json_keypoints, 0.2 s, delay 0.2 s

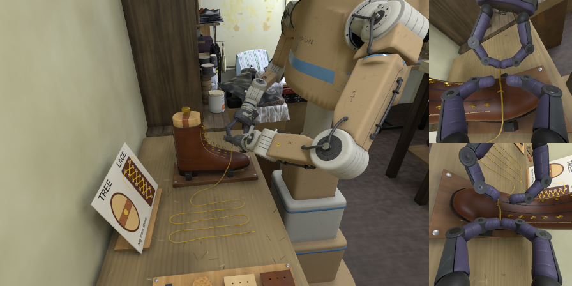R 330 -39 120, 50 64 -59, 76 2 65, 0, tips 0 -8 130, 0 6 131. L 324 -13 130, 21 -85 -49, -89 4 -45, 15, tips 0 16 130, 0 -16 130. Base. Camera 447 828 642, -4 -86 -51, -100 8 -5
{"right": {"points": [270.5, -115.7, 190.5, 322.5, -39.4, 113.2, 337.6, -39.0, 126.3], "thumb": [0.0, -7.8, 130.3], "index": [0.0, 6.3, 130.9]}, "left": {"points": [299.8, 88.6, 188.6, 308.7, -12.6, 122.3, 340.1, -14.0, 138.1], "thumb": [0.0, 16.1, 130.0], "index": [0.0, -15.6, 130.3]}, "base": [0.0, 0.0, 0.000]}

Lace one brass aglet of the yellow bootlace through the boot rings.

{"right": {"points": [248.0, -112.3, 203.4, 315.2, -53.2, 122.7, 329.0, -52.5, 137.2], "thumb": [0.0, -0.4, 125.0], "index": [0.0, -5.2, 122.8]}, "left": {"points": [328.1, 73.6, 173.1, 307.2, -36.4, 126.6, 340.5, -41.9, 138.2], "index": [0.0, -15.7, 130.2]}, "base": [0.0, -0.1, 0.000]}
